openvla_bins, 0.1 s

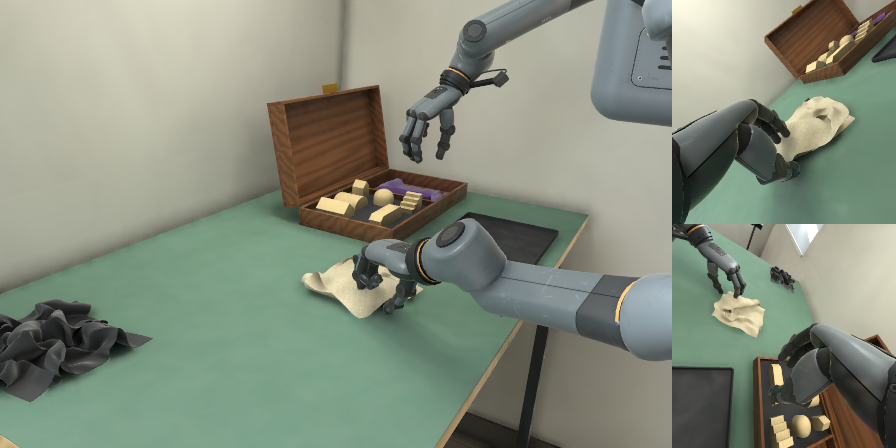R 186 -143 1167, -3 94 35, -90 12 -42, 40, tips 17 19 124, 26 75 125, 6 75 125, -13 40 67. L 68 109 917, -27 74 62, 55 65 -52, 40, tips 17 -18 124, 26 -75 125, 6 -75 125, -13 -40 66. Base. Camera 1224, 4 -94 -34

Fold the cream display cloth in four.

128 128 128 128 128 128 106 128 128 128 128 128 128 128 128 128 128 128 128 127 127 130 128 128 128 107 128 128 128 128 128 128 128 128 128 128 128 128 128 128 128
